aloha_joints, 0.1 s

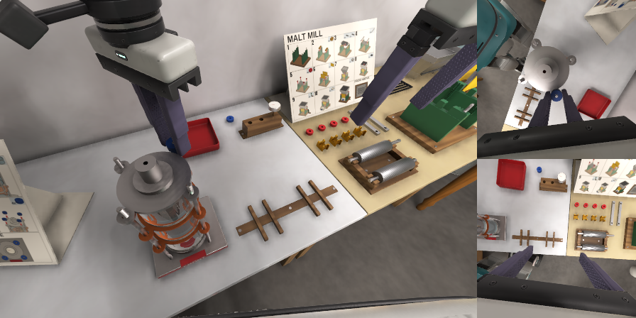R joints 124 62 -93 112 110 -102 37, 404 -280 317, 13 4 -99, 26 -96 0, 120. L joints 109 29 -84 105 110 -99 -140, 391 86 276, 0 0 -100, 62 78 0, 29. Torso joints 379. Base. Head -4 51. Camera 146 -6 522, 63 -4 -78, -7 -100 0
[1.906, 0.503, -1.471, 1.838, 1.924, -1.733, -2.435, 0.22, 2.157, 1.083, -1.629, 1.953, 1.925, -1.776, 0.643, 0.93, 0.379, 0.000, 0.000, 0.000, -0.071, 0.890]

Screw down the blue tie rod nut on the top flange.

[1.883, 0.505, -1.444, 1.842, 1.912, -1.753, -2.611, 0.34, 2.158, 1.083, -1.629, 1.954, 1.926, -1.777, 0.645, 0.93, 0.379, 0.000, 0.000, 0.000, -0.071, 0.890]
